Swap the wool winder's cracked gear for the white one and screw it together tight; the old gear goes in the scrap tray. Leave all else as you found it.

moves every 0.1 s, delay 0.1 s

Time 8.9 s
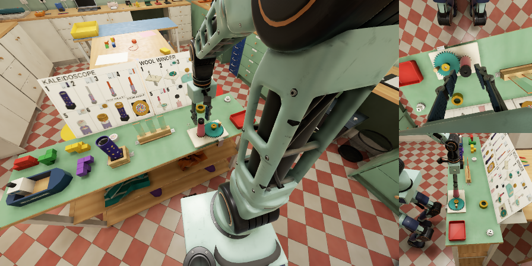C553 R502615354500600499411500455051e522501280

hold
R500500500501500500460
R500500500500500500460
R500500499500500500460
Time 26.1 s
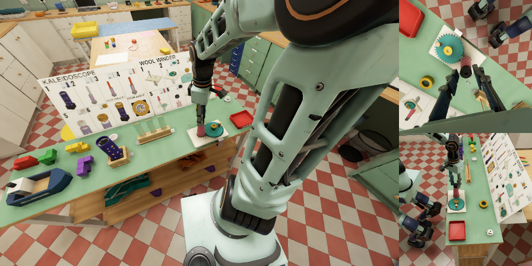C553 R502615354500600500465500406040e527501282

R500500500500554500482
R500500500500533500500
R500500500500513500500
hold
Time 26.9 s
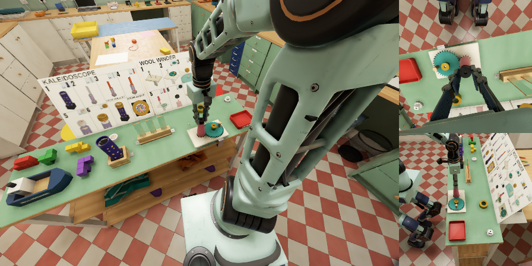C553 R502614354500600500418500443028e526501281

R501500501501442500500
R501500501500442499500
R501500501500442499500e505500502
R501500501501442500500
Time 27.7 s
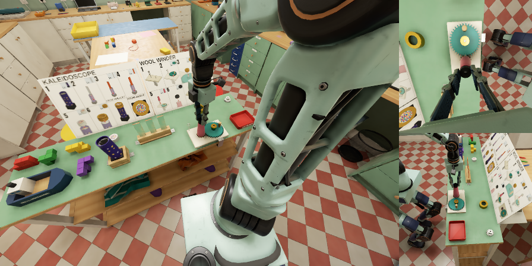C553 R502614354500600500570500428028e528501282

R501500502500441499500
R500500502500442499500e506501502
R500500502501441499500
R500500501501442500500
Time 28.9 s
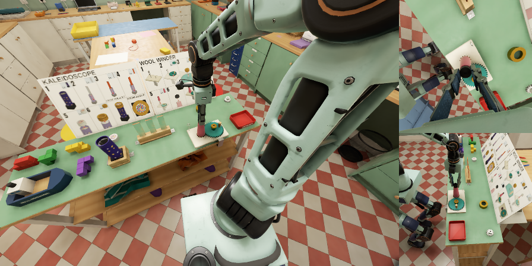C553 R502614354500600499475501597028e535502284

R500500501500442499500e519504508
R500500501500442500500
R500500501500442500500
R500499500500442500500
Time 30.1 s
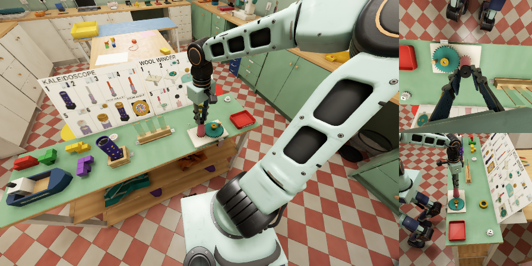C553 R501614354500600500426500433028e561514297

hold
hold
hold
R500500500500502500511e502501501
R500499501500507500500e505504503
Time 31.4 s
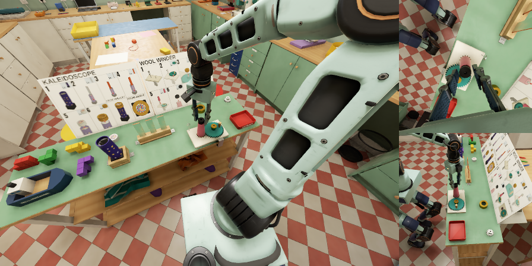C553 R502614354500600500416500554040e547506290

R500500500500554500500
R500500500500553500500
R500500500500555500500
R500500500500554501500
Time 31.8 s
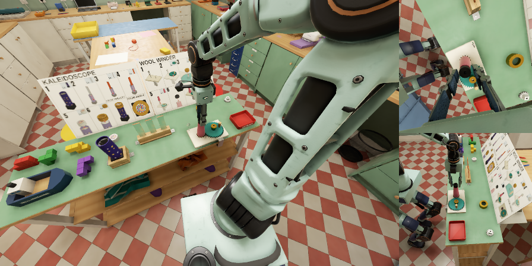C553 R502614354500600500483500599040e537503285

R500500500500555501500
R500500500500554500500
R500500500500555500500
R501500500500555500500
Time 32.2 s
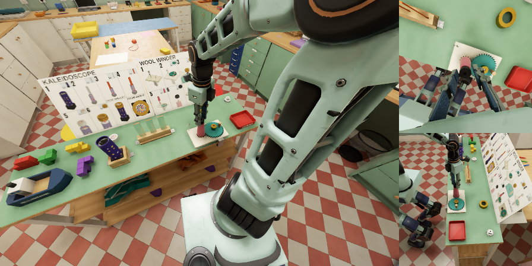C553 R502614354500600500561500579040e532502283

R500500500500555500500
R500500500500554500500
R500500500500555501500
R500500500500554501500
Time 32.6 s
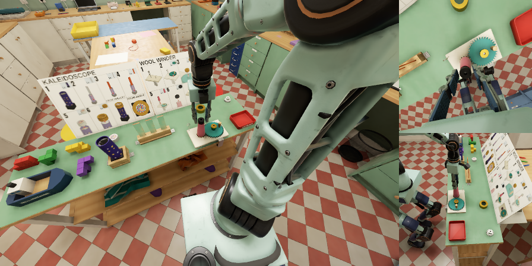C553 R502614354500600500600500508040e529501282

R500500500500556500500
R500500500500555500500e500500500
R500500500500555501500
R501500500500554501500
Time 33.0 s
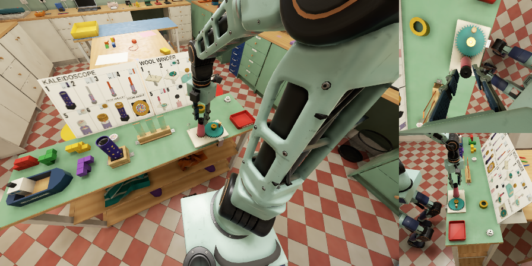C553 R502614354500600500573500431040e528501282

R500500500500555500500
R500500500500554500500
R500500500500554500500
R500500500500555501500
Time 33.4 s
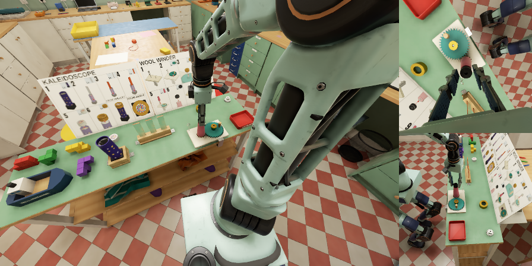C553 R502614354500600500497500400040e527501282

R500500500500554501500
R500500500500551500482
R500500500500532500500
R500500500500513500500
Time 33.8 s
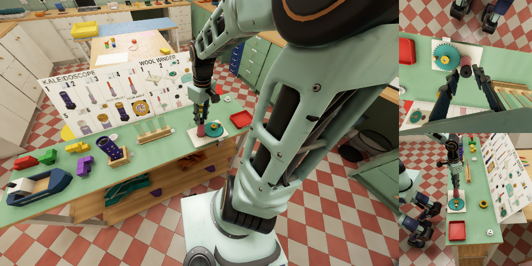C553 R502614354500600500429500430036e526501281

hold
hold
hold
hold
R501500501500476499504
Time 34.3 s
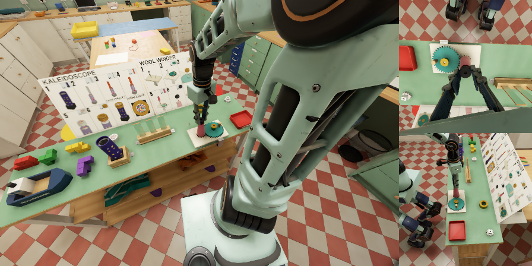C553 R502614354500600500425500434028e526501281

R501500501500453499500
R501500501500446500500
R501500501501444500500e505500500
R501500501501443499500
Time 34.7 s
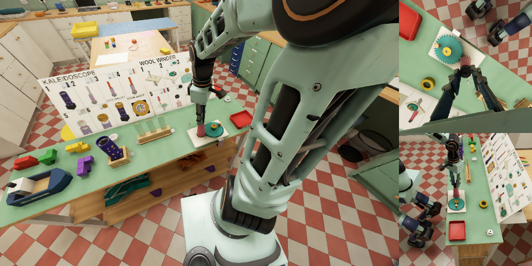C553 R502614354500600499480499402028e526501281

R501500501500444499500
R501500501500444500500
R501500501501444500500
R501500501501443499500
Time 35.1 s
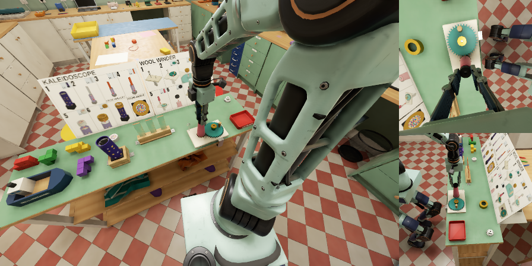C553 R502614354500600499560500420028e528501282

R501500502500444499500
R501500502500444500500
R501500502501444500500e506501501
R500500502501445499500
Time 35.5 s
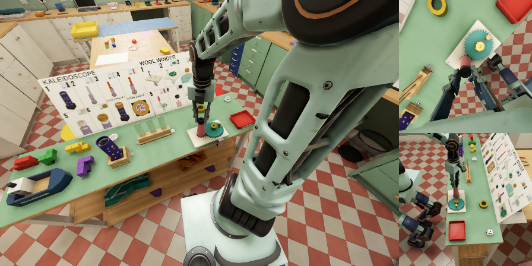C553 R502614354499600499600500492028e529501282

R500500502501444499500
R500500502501444499500
R500500502500443499500
R500500502500443500500
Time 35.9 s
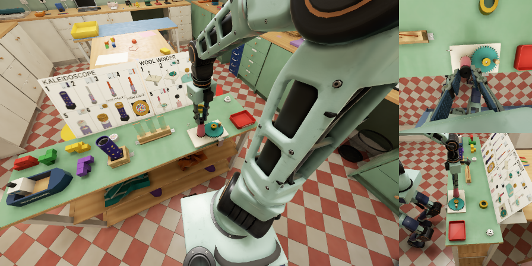C553 R502614354500600500573500568028e531502283

R500500501501444500500e509501502
R500500501501443500500
R500500501500443500500
R500500501501445500500
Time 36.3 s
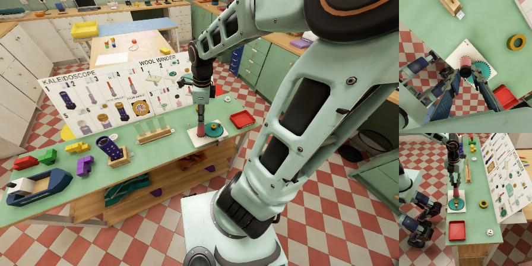C553 R502614354500600499497501600028e535502284

R500500501501446500500
R500500501500445500500e518505508
R500500501500444500500
R500499501500446500500e526509511
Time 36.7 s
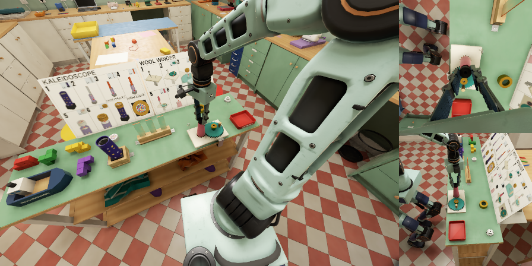C553 R502614354500600500424500564028e540503286

R500499501500446500500
R500499501500446500500
R500499501500444500500
R500498501500444500500
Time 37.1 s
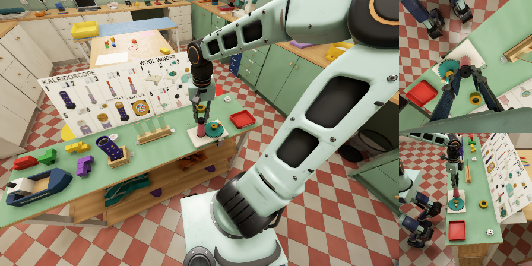C553 R502614354500600500401500487028e552508292

R500499500500450500500
R501500500500469500500
R501500500500489500500
hold
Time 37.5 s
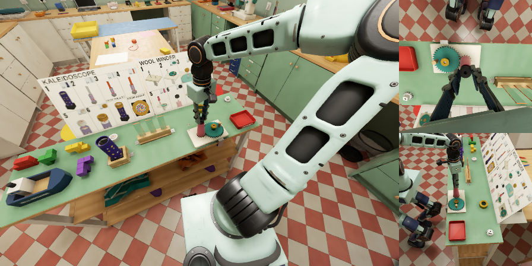C553 R502613354500600500425500434028e564516299

hold
R500490500500504500500e503500499
R499479502500509500500e507504501
R495477511500524500500e500504508
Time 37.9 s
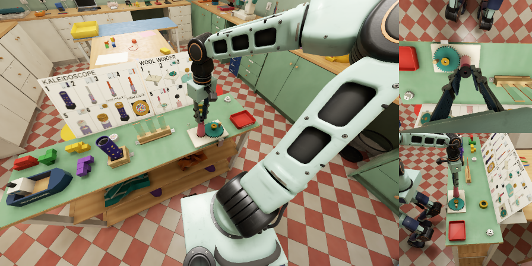C553 R502611354500600500423500436028e565516299

R489484521500539500500e482497511
R485509527499546500500e470494517
R483533529500548500500e468500525
R484544530501548500500e472507529
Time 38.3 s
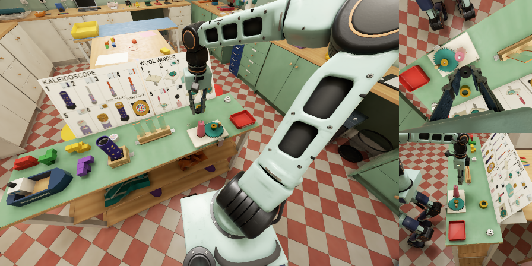C553 R497610364500600498401500490028e559516304

R484545529502548501500e472510529
R485545528502548501500e471511528
R487546526501547501500
R491543518501539501500
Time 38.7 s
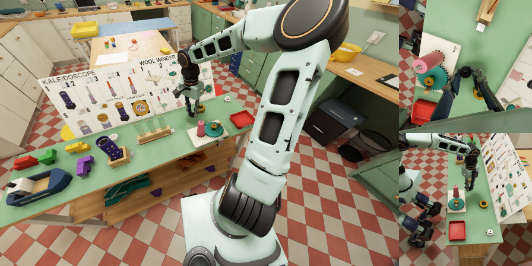C553 R490630376500600499420501560028e546521318

R495536509502528500500
R498524503502515500500
R500516500
R501507499
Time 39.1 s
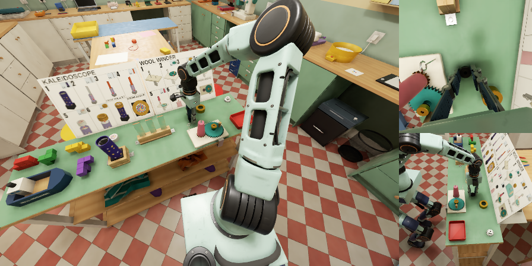C553 R488643380500600500445500584028e539526326

hold
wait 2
R500502500
R500504500
R500500500
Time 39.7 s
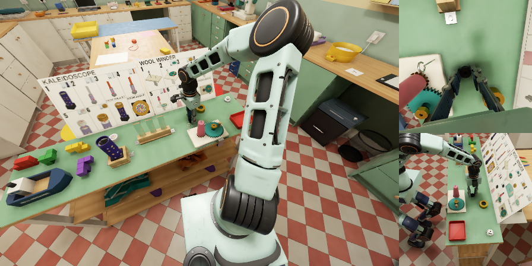C553 R488645380500600500445500584028e539526326

hold
hold
hold
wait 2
R500500500500500500521
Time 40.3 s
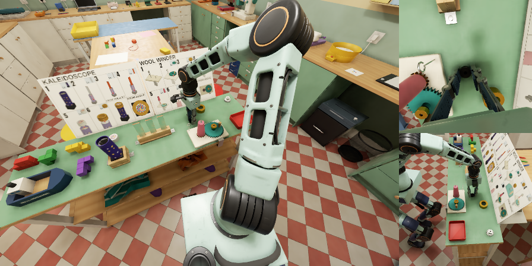C553 R488645380500600500445500584028e539526326

hold
hold
hold
hold
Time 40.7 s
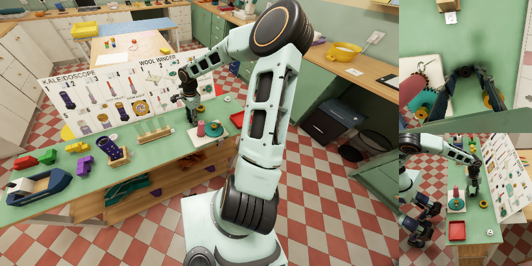C553 R488645380500600500445500584050e539526326

hold
R500498500500501500508
R500491500500502500500
R500480500500505500500
R500467498499517500500
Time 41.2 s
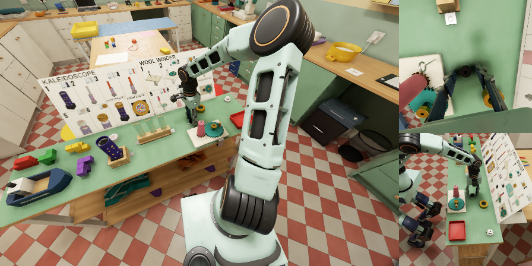C553 R489643380500600500446500584056e539525325

R502457495499529500500
R506454488500535500500
R511455480500537500500
R514461473499537500500
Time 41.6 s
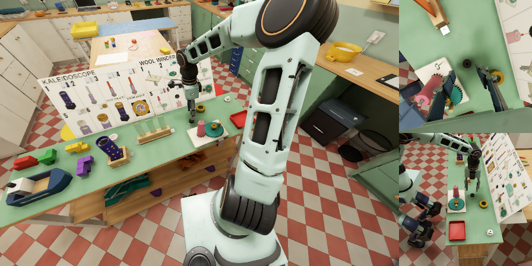C553 R490625377500600501482499598058e537516314

R516464469499537500500
R518464466499537500500
R518468467499538500500
R516487470499538500500
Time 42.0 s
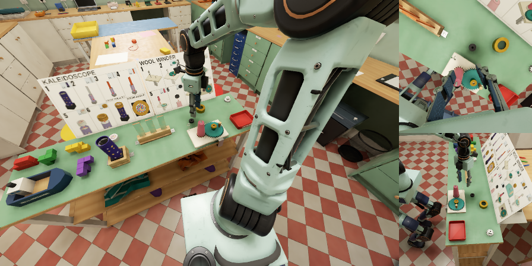C553 R496609365500600501537499593058e532504291

R513510475498537500500
R508531486498536500500
R503541496499532500500
R500536500500521500500
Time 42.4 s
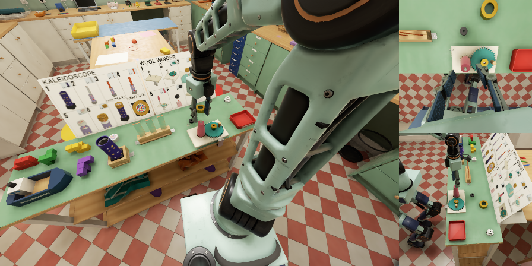C553 R502611354500600500581500558058e527501280

R500524500500509500466
R500511500
hold
hold
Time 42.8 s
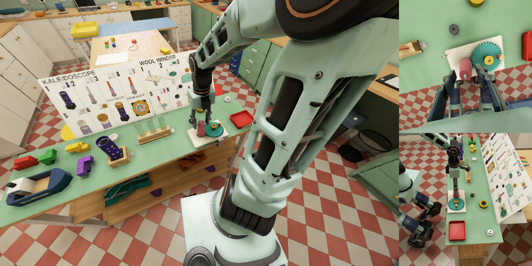C553 R502622354500600500591500541049e530503287

hold
hold
hold
hold
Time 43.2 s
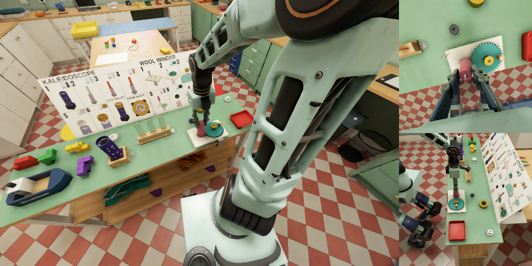C553 R502622354500600500591500541033e530503287

R500490500
R500478500
R500464499
R500455500
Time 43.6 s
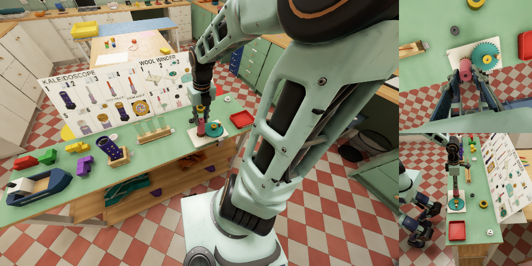C553 R502616354500600500591500541033e529502284

R500450500
R500447500
R499448499
R496454498
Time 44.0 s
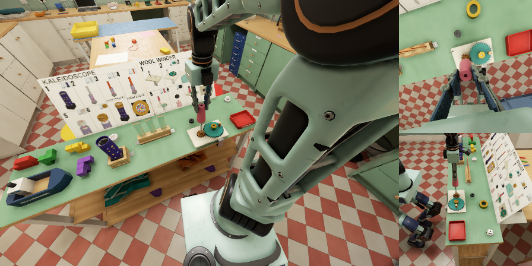C553 R502593354500600501591500541033e524500273

R486485493
R477520489
R473539488
R474543489
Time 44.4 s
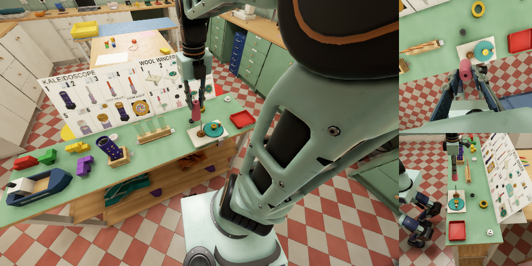C553 R494591351501600500591500541033e523500270

R475545489
R476546489e507503523
R476545489
R477544490
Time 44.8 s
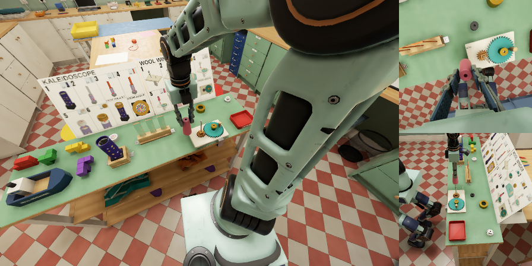C553 R484611346501600500591499541033e525501278

R482539492
R490530496
R496520498
R499512499
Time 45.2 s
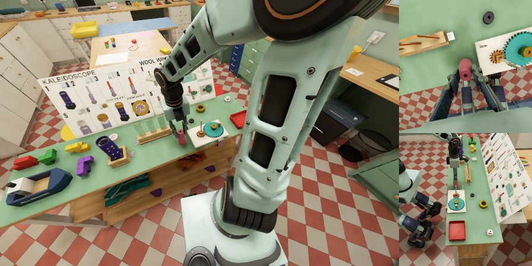C553 R477627343501600500591500541033e526504292

R500505500
hold
hold
R501501500500500501525
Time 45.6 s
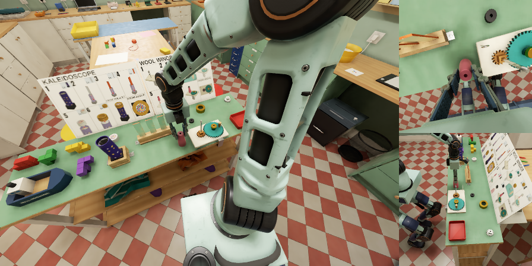C553 R477629343500600500591500541033e525505294

hold
R500500500500500500500
hold
hold
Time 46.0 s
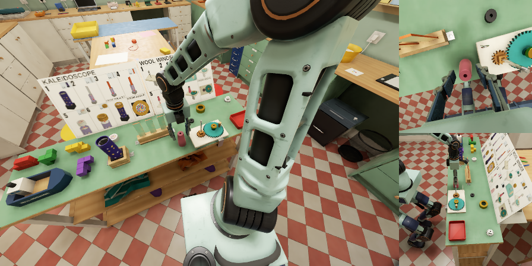C553 R477629343500600500591500541058e526505294

hold
R500495500500500500484
R500487500
R501475500
R502463501
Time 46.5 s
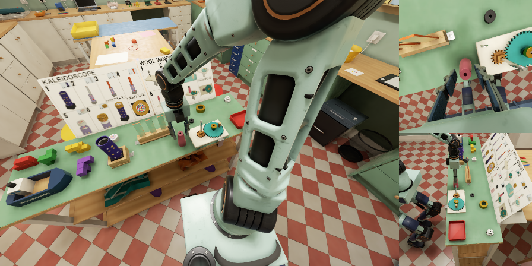C553 R477626343500600500591500541044e526504291

R508458504
R517457508
R526464512
R535471516
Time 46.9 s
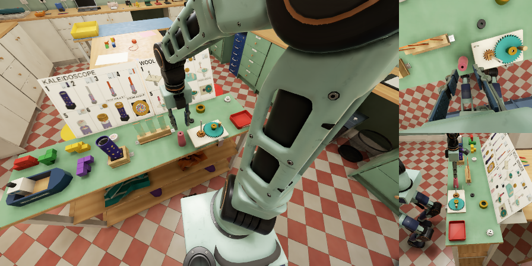C553 R481609345499600500591500541042e524501278

R540486518
R540502518500500499500
R532520515
R518537508
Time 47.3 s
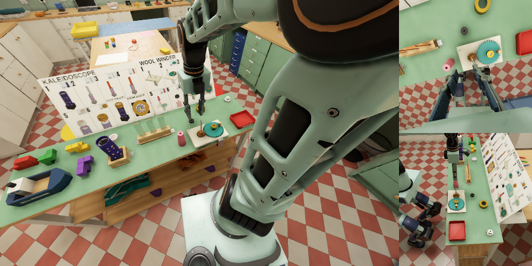C553 R497602352499600500591501542042e525500274

R507546503
R502547501
R500540500e512507527
R499527500
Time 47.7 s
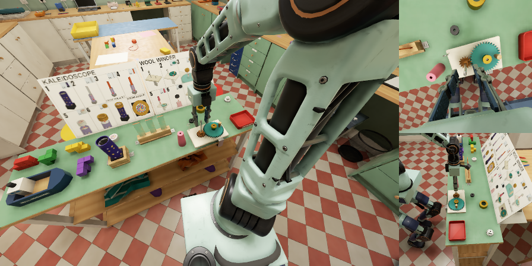C553 R502621354500600500591500542042e530502286

R499515500
R499507499
hold
hold
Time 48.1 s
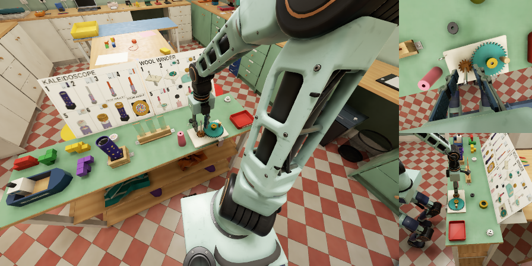C553 R502629354500600500591500542042e532504292

hold
R500508500
R501517499
R501520499
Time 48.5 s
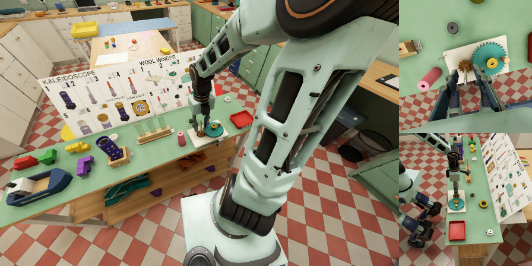C553 R502630354500600500591500542042e532505293

R500518499
R500511500
hold
hold
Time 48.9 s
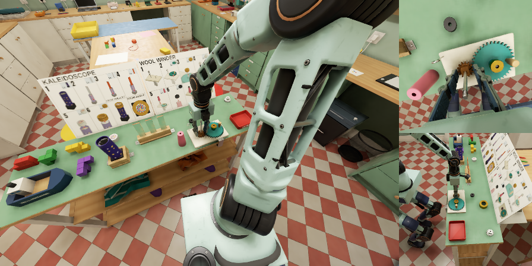C553 R502637354500600500591500542042e533507298

R500499500500500500469
hold
R500500500
hold
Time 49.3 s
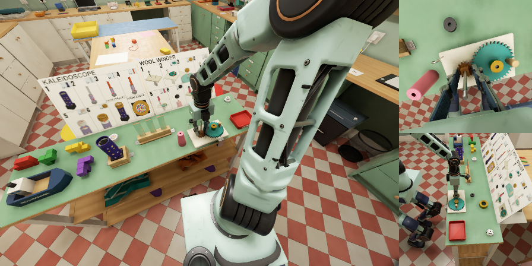C553 R502637354500600500591500542031e533507298

hold
hold
hold
hold
R500491500
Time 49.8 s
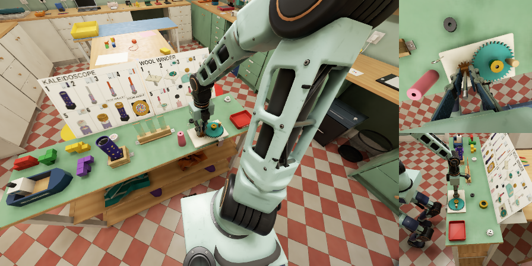C553 R502637354500600500591500542019e533507298

R500480500
R500465500500501500500
R500454500500502500500
R501444500499502500500
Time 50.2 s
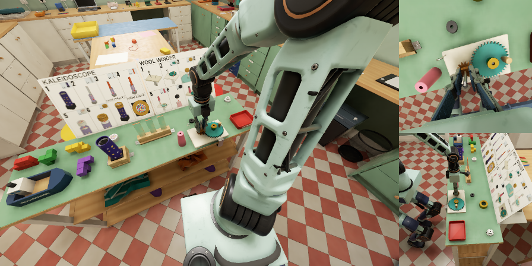C553 R502629354500600501591500541019e532504291

R501441500499502500500
R501440500
R505442501499502499500
R522464510499502500500
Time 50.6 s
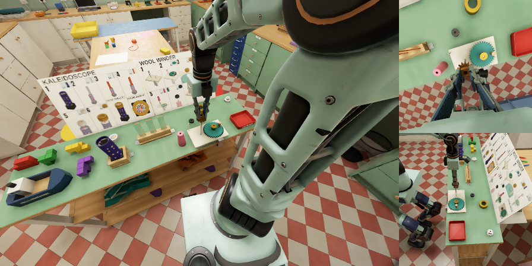C553 R502603354500600501592500538019e526500275

R540491519499502500500
R550511523499503500500
R551522523
R550525523501502499500
